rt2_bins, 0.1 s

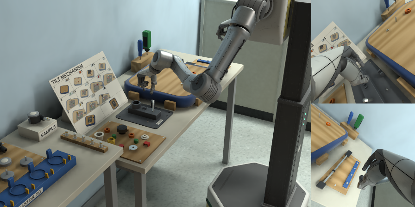R 424 -432 171, 0 0 -100, 100 1 0, 7, tips 17 34 123, 18 68 124, 7 47 80, -11 43 71. L 555 276 111, 0 0 -100, -98 19 0, 18, tips 15 -27 134, 16 -76 135, 7 -47 80, -11 -44 71. Base. Camera -458 1999 1116, 43 -77 -48, -87 -49 0

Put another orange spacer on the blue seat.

0 128 128 128 128 128 128 237 128 128 128 128 128 128 128 128 128 128 128 128 132 147 126 129 128 134 209 128 128 128 128 128 128 128 128 128 128 128 128 128 128 128
